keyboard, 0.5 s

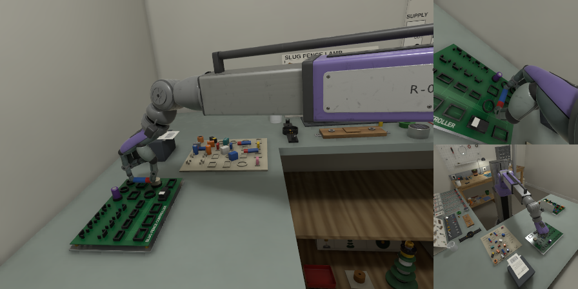R -226 309 588, 0 100 0, -98 0 22, 22, tips 15 17 122, 16 75 123, 7 32 72, -8 28 66, -17 31 57. Base. Camera 376, -4 38 93, 99 10 0

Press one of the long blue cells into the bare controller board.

> a57 f7 s83 q4 x15 ring -1 1 -2
